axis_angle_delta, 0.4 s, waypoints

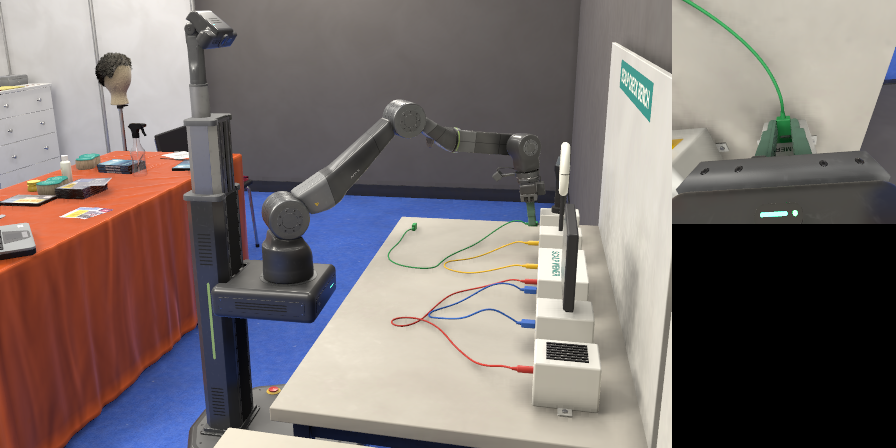R 733 304 856, 14 0 -99, 3 100 0, 19. Base. Camera 688 -1829 1472, -24 93 -28, 97 25 -3

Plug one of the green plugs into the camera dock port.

position: 1.3 -0.1 0.0; rotation: -0.07 -0.99 -0.13 0.5; gripper: 1.0
base: 0.0 0.0 0.0
